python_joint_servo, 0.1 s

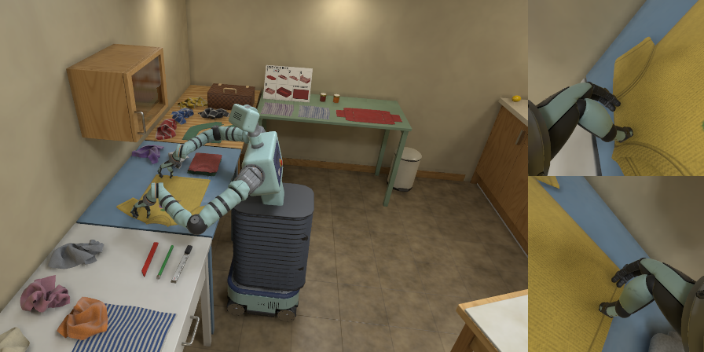R joints 82 45 -66 94 67 -86 95, 631 -98 13, 3 0 -100, 100 1 3, 41, tips 12 13 104, 18 67 105, 3 67 105. L joints 55 58 -32 97 69 -85 67, 628 278 14, 2 0 -100, -100 -1 -2, 42, tips 12 -12 104, 18 -67 105, 4 -67 105. Torso joints 150. Base. Camera -90 1699 1227, 7 -84 -54, -99 -11 5
right.servo_j([1.423, 0.793, -1.151, 1.642, 1.174, -1.508, 1.661])
right.gripper.move(0.041)
right.move_thumb(0.012, 0.013, 0.104)
right.move_index(0.018, 0.067, 0.105)
right.move_middle(0.003, 0.067, 0.105)
left.servo_j([0.956, 1.005, -0.566, 1.700, 1.197, -1.490, 1.163])
left.gripper.move(0.042)
left.move_thumb(0.012, -0.012, 0.104)
left.move_index(0.018, -0.067, 0.105)
left.move_middle(0.004, -0.067, 0.105)
torso.move(0.150)
base.move(0.000, 0.000, 0.000)

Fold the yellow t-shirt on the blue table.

right.servo_j([1.419, 0.792, -1.152, 1.638, 1.168, -1.502, 1.658])
right.gripper.move(0.043)
right.move_thumb(0.013, 0.012, 0.105)
right.move_index(0.018, 0.066, 0.105)
right.move_middle(0.004, 0.067, 0.105)
left.servo_j([0.954, 1.001, -0.567, 1.692, 1.192, -1.483, 1.156])
left.move_thumb(0.013, -0.012, 0.105)
